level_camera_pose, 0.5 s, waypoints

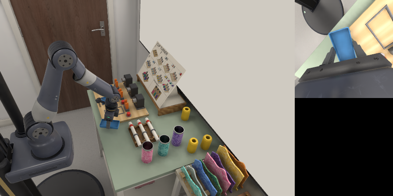R -184 911 833, -15 99 1, 11 1 99, 57. Base. Camera 977, 3 65 76, 100 -5 0
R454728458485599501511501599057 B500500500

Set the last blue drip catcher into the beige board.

R455726487486599496472500596047
